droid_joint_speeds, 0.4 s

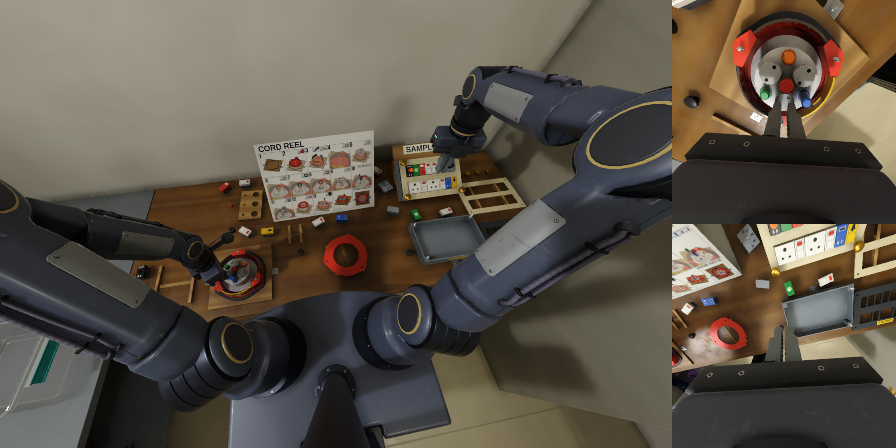R joints 16 15 1 89 -21 71 1, 439 -380 1116, 0 0 -100, -17 -98 0, 3. L joints 19 28 -6 131 -52 20 -35, 310 309 889, 1 0 -100, -86 -51 -1, 8. Torso joints 591. Base. Camera 38 -11 1588, 49 -8 -87, -16 -99 0

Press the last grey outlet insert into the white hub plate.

[0.00, 0.00, 0.00, 0.00, 0.00, 0.00, 0.00, 0.94, -0.04, 0.02, -0.01, 0.00, -0.01, 0.00, 0.04, 0.94, 0.000, 0.000, 0.000, 0.000]
